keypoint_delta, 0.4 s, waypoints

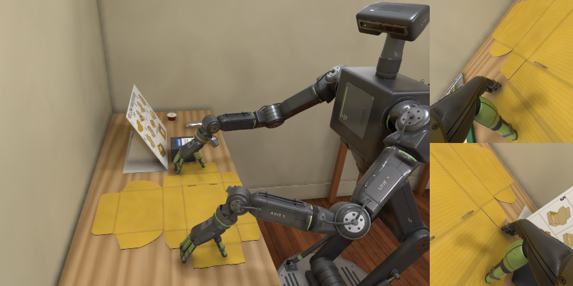R -90 748 1174, 3 99 13, -94 7 -32, 96, tips 15 -12 123, 21 106 124, 4 106 125, -13 107 122, -28 104 102. L -14 749 695, 6 99 -11, 100 -6 -2, 96, tips 15 12 123, 21 -106 124, 4 -106 125, -13 -107 122, -28 -104 102. Base. Camera 1565, 1 47 88, 100 -2 0

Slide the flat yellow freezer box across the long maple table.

R514503496503498500504502501t500500500i500500500m500501500r500500500l500500500 L514503494505498501505503501m501498501 B500500500
